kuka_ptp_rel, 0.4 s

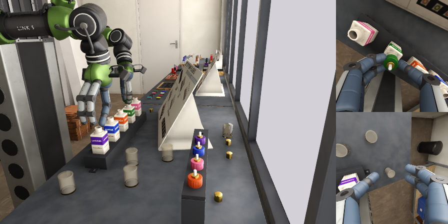R joints -12 -30 122 14 -89 102, 266 -214 182, 1 -43 -90, 0 -90 43, 52, tips 0 -35 145, 12 34 146, -12 34 146. L joints -16 -41 119 30 -54 123, 216 143 137, -3 7 -100, 50 -86 -7, 19, tips 0 18 144, 12 -19 146, -12 -18 146. Torso joints 819. Base. Camera 550 -711 377, -18 93 -32, 98 18 -2

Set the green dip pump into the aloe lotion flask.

L: PTP_REL {A1 1.46, A2 -0.06, A3 -1.10, A4 1.92, A5 0.53, A6 -2.67}
L: GRIP(4.8)
